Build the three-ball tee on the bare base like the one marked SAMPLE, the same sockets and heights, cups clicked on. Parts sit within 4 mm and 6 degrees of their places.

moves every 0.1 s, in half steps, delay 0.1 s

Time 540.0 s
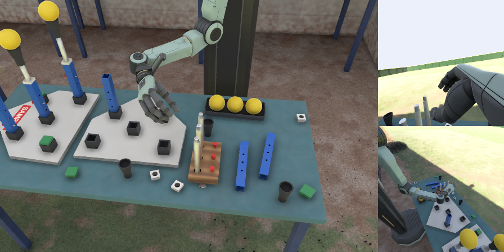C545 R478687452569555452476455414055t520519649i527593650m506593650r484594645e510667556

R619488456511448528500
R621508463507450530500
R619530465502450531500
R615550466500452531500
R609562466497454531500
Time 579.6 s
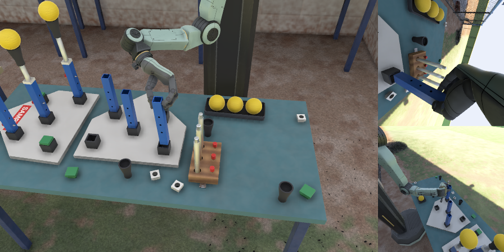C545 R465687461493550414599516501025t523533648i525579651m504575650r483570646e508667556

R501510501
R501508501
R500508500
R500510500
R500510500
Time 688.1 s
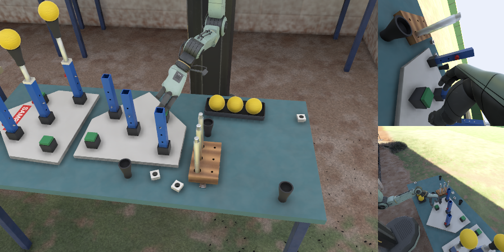C545 R462722504442582501485491402068t519510649i530600650m508595650r487549580e523692614

Rt500509500i500489500m500495500
Rt500509500i500495500m500496500
Rt500509500i500495500
Rt500502499i500497499m500497499
Rt500500499i500498500m501500500
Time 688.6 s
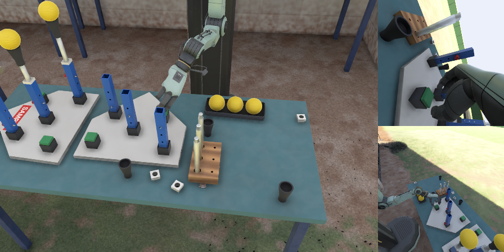C545 R462722504442582501485491402043t519524649i530588650m508585650r487549580e523692614

R503500497501500501500t500502500i500499500m500501500
R524496485503496509500t500504500i500499500m500499500
R548492469503494520500t501509499i500496499m499496499r500500497
R568490458502492528500t500501500i501500500m500501500r500499500
R581490451502488531500i500501500m500502500r500500501
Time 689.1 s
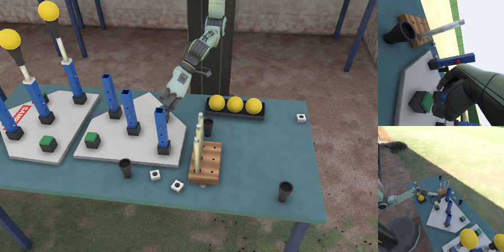C545 R466721501436577501488492401036t520528648i530584650m508583649r487549579e523692613

R591490447504486535500
R597492445504488538500
R600490445502488540500
R600492447502486540500
R597492445501486541500
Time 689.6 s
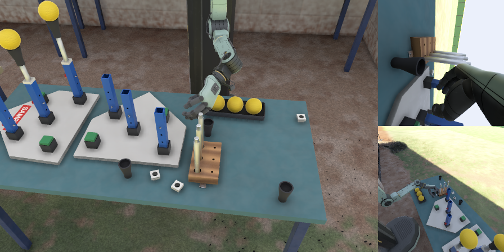C545 R491717486414550495502493400038t520528649i530585650m508585649r487548580e526691604

R594492442501486541500
R580496439500488540500
R563500439500488537500
R543504444501488533500
R520508455501488527500
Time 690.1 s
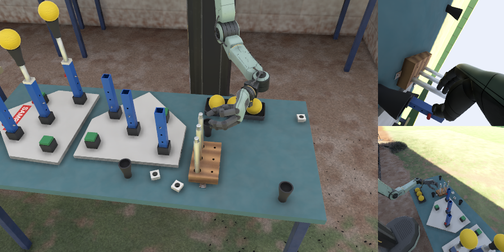C545 R514714469402514484515497401038t520528649i530585650m508585649r487548580e535687588

R498508472500492517500
R475504486
R473502493500498500500
hold
hold
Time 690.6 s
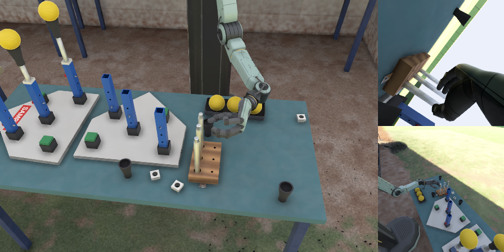C545 R513715461402500479521500402038t520528649i530585650m508585649r487548580e536684581

R500500500
hold
R490500498
R476500495
R466500494
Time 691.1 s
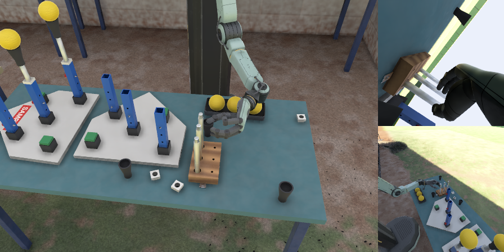C545 R512715461402500478522500402038t520528649i530585650m508585649r487548580e536684581

R465500492
R469500494
R476500495
R486500497
R493500498
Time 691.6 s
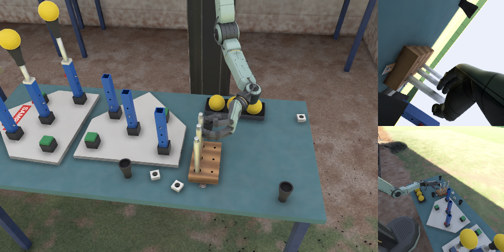C545 R503715460402500479521500402038t520528649i530585650m508585649r487548580e533685581

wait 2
Rt500502500i500499500m500499500
Rt500505500i500496500m500496500
hold
Rt500505500i500496500m500496500
Rt500504500i500496500m500496500
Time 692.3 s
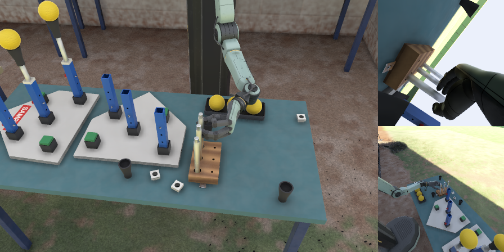C545 R503715459402500479521500402031t520531649i530582650m508582649r487548580e533685581

Rt500504500i500496500m500496500
Rt500504500i500496500m500496500
Rt500504500i500496500m500496500
Rt500504500i500496500m500496500
Rt500504500i500496500m500496500
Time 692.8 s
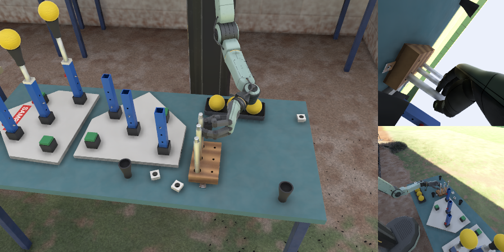C545 R503715459402500479521500402019t520537649i530576650m508576650r487548580e533685581

Rt500501500i501500500m501500500
Rt500508498i500498499m500498499r500500498
Rt501515495i499494498m500495497r500500496
Rt502519493i498491497m499492496
Rr500500496
